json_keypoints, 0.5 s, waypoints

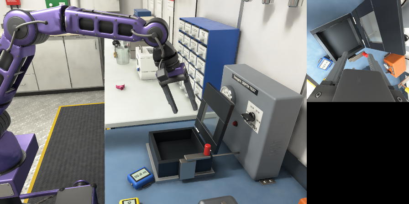R 644 -128 230, 36 -8 -93, 80 -49 35, 54. Camera 433 -722 567, 17 88 -45, 98 -19 0
{"arm": {"points": [601.5, -118.2, 341.7, 614.8, -110.1, 217.1, 673.8, -146.2, 242.9]}}

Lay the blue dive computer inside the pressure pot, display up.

{"arm": {"points": [536.2, -149.7, 289.3, 527.3, -125.0, 163.9, 585.5, -191.7, 178.8]}}
